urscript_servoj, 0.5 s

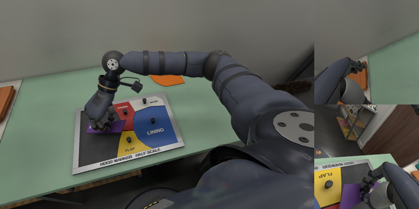R joints 66 34 -75 100 104 -70 -55, 430 -30 78, -4 4 -100, -38 92 6, 6, tips 15 35 124, 24 56 125, 6 57 125, -10 43 56, -22 42 51. L joints 80 41 -60 97 56 -89 47, 620 201 254, 0 0 -100, -100 0 0, 96, tips 15 12 123, 21 -106 124, 4 -106 125, -13 -107 122, -28 -104 102. Torso joints 639. Camera 112 -39 561, 50 -32 -81, -53 -85 0
servoj([1.1572, 0.5970, -1.3099, 1.7426, 1.8098, -1.2232, -0.9515]) # right
rq_move(239) # right
set_thumb([0.015, 0.035, 0.124]) # right
set_index([0.024, 0.056, 0.125]) # right
set_middle([0.006, 0.057, 0.125]) # right
set_ring([-0.010, 0.043, 0.056]) # right
set_little([-0.022, 0.042, 0.051]) # right
servoj([1.4002, 0.7198, -1.0509, 1.6906, 0.9848, -1.5610, 0.8137]) # left
rq_move(0) # left
set_thumb([0.015, 0.012, 0.123]) # left
set_index([0.021, -0.106, 0.124]) # left
set_middle([0.004, -0.106, 0.125]) # left
set_ring([-0.013, -0.107, 0.122]) # left
set_little([-0.028, -0.104, 0.102]) # left
set_torso([0.639])

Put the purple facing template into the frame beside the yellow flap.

servoj([1.1351, 0.4253, -1.3677, 1.7432, 1.8110, -1.2896, -1.0507]) # right
rq_move(255) # right
set_thumb([0.016, 0.044, 0.121]) # right
set_index([0.023, 0.051, 0.123]) # right
set_middle([0.006, 0.052, 0.123]) # right
set_little([-0.021, 0.041, 0.051]) # right
servoj([1.3992, 0.7191, -1.0514, 1.6906, 0.9837, -1.5601, 0.8145]) # left
set_torso([0.640])
